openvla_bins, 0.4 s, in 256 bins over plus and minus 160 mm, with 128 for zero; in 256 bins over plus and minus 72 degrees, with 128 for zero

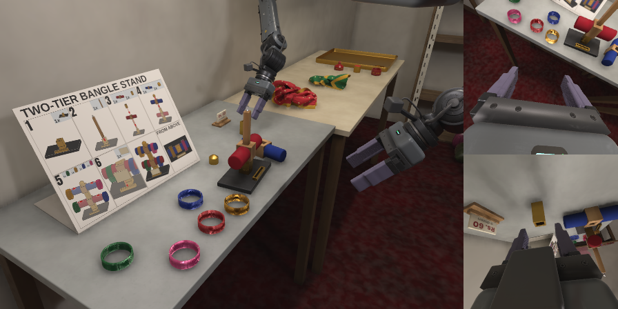R 56 -147 1240, -44 90 -2, 71 34 -62, 57. L 259 34 727, -72 54 44, 19 -45 87, 88. Base. Camera 532, 1 -88 -47

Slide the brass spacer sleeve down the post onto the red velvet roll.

124 156 137 128 129 128 154 128 128 128 128 128 128 239 128 128 128
